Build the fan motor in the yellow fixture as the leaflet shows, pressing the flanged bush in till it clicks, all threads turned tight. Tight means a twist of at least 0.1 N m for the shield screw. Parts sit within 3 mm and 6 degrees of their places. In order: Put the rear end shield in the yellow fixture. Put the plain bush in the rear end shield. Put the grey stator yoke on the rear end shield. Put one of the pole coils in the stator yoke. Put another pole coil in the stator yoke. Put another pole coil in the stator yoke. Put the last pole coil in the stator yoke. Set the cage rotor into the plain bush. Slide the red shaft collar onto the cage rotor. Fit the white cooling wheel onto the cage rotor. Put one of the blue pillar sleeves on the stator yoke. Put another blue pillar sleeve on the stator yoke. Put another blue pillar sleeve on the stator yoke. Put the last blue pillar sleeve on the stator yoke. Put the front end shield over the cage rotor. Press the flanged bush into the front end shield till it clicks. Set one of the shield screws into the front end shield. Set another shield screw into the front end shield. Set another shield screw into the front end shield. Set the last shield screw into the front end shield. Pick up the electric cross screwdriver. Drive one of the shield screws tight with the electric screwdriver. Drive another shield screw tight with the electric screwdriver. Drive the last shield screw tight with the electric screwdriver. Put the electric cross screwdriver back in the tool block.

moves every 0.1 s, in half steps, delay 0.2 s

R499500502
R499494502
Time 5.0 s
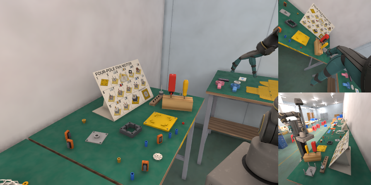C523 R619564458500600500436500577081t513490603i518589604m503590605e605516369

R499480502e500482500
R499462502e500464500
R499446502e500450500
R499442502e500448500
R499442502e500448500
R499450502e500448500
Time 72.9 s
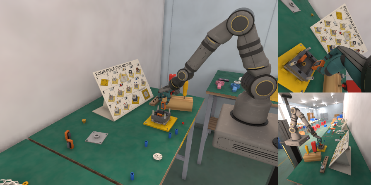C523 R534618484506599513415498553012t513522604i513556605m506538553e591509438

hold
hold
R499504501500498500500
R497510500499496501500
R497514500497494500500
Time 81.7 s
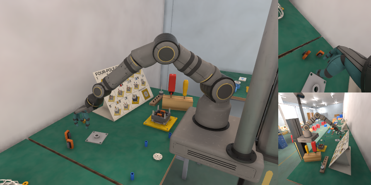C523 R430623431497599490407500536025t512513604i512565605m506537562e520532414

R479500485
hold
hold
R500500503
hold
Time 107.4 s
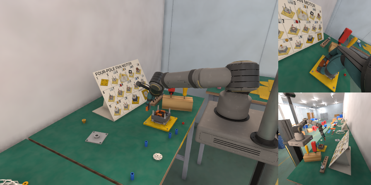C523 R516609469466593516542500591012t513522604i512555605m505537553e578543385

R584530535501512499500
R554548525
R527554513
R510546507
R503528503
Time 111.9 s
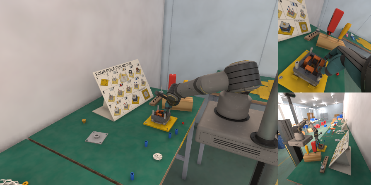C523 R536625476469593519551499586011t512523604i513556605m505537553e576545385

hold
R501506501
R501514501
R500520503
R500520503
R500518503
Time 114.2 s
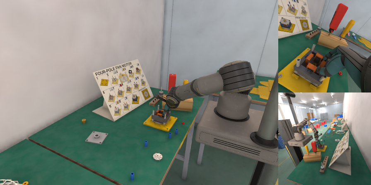C523 R536630477469593518550500586018t515520603i513563605m505537553e573545387

Rt496494501m500499509
Rt498503501i501495500m500499508
Rt499510499i501489499m500500504
Rt499512498i501487498m500501498
R503502500t499506498m500500497
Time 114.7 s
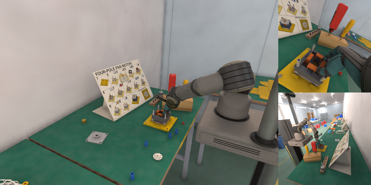C523 R536630477469593518551500586014t515522604i513560605m505536560e573546387

R503498500t498500500i499500500m500500497
R501494501t497497501i499503501
R501490501t498497501m500500501
R500484503i500502500m500500503
R500480503t499495500m500500504
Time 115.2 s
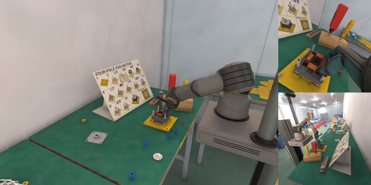C523 R535629477469593519550499586014t514522604i513560605m505536556e573546386

R497476503
R497472503t499496500i500501500m500500504
R497466503
R500462503e518492493
R500458503
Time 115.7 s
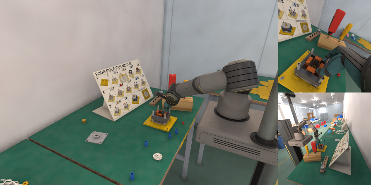C523 R535624477469593519551499586019t513517604i513562605m505536562e575544386

R499458501
R499470501
hold
R500496503
hold
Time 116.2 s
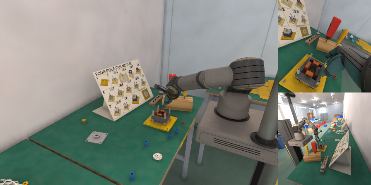C523 R535616477469593519551499586020t513517604i513562605m505536563e579542385

hold
Rt500499500i500502500
Rt500493501i501508501m499501509
Rt500487501i503518501m499509526
Rt500478499i505520500m499534539
Rt501482499i505516499m500550533
Rt501488499i504510498m501544517
Rt500492499i503506499m501522503
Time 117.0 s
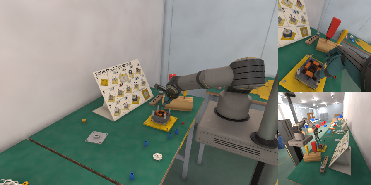C523 R535616477469593519551499586054t512501605i516581606m504553597e579542385

Rm501510499
hold
hold
hold
hold
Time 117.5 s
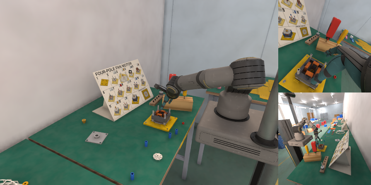C523 R535616477469593519551499586081t513490603i520589604m505590605e579542385

R499478507500494500500t500504501i500497501m500499500
R494456514499488499500t500511501i500491501m500493500
R485434533497478497500t500516501i500486501m500488500
R473426555497470494500t500513500i500488500m500488500
R459436581497462494500t500510500i500489500m500488500
R452452596499458493500t500505500i500496500m500489500
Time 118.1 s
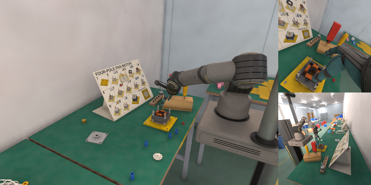C523 R534609480468594516543500590065t513502605i520577606m505581605e579534389

R449472605499456493500t500504500i500496500m500495500
R451484603499456493500t500502500i500501500m500500499
R454492601499456493500t500506500i500498500m500499500
R458496599500456494500t500501500m500498500
R466498599500456494500t500503500
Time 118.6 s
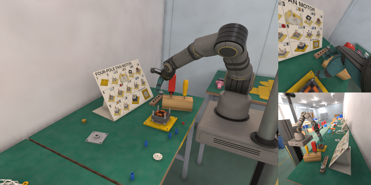C523 R524601500471596504513500599049t513510605i520571606m505571605e570517415

R473498598501456496500t500498500
R483496599501456496500
R493496598501454496500
R506494596503454494500
R516494595503454494500
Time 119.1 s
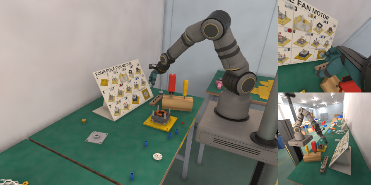C523 R518601521477597495480500598045t513511605i520569606m505569605e573511447

R527496592503456494500
R537498590501456496500
R547500586501456496500e551524588
R554500585503456497500e548530579
R561506583504454496500
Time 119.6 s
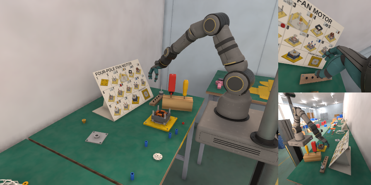C523 R524600541485598491449500586046t513511605i520569606m505569605e584513470

R565512585506454497500
R568526585506456497500
R567540583506458497500
R554556568506464497500
R540566551506470497500
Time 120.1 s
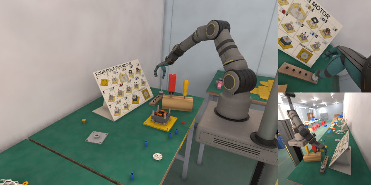C523 R538603559492599490423500564046t513511605i520569606m505569605e593524487

R523564528504478499500
R511554514503484497500
R504532504
hold
R500502500
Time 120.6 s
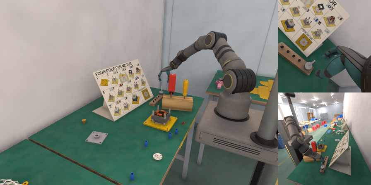C523 R545615568495600492412500548046t513511605i520569606m505569605e596536496

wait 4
R499500499
hold
hold
hold
R484504490
R473512482
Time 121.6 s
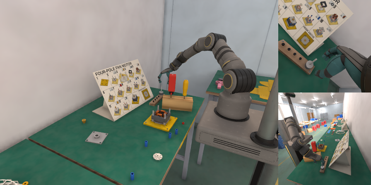C523 R545617568496600492412500547046t513511605i520569606m505569605e596536496

R470534479
R479558485
R489572492
R494572497
R499560499
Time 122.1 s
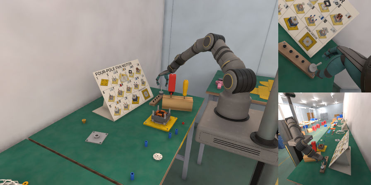C523 R540623565496600492412500547046t513511605i520569606m505569605e594539497

R500546500
R500528500
hold
hold
hold
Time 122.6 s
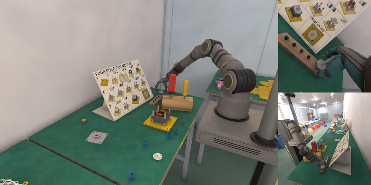C523 R540634565496600492412500547046t513511605i520569606m505569605e594544500

Rt500503500i500497500m500497500
Rt500508500i500492500m500492500
Rt500512500i500488500m500488500
Rt500503500i500499500m500499500
Rt500508499i499496499m500497499
Rt501511497i499496498m500496498
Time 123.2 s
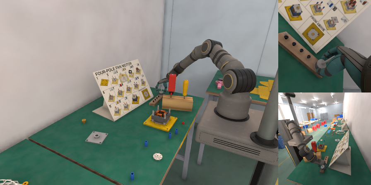C523 R540634565496600492412500547029t513519605i520560606m505560605e594544500

Rt501514496i499493498m500493498
Rt501513497i500493499m500493499
hold
Rt500507498i500495499m500496499
Ri499495499
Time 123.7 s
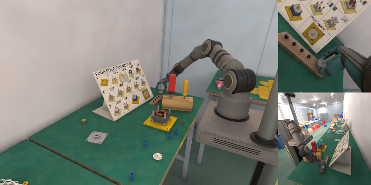C523 R540634565496600492412500547025t513522604i520560605m505559605e594544500

R499502499
Rt501509498m500497499
R500500500
R500500500
hold
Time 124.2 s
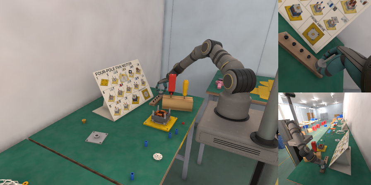C523 R540635565496600492412500547026t513521604i520559605m505559605e594544500

R500496500
R500478500
R499454499
R494420494500498500500
R486398483500494500500
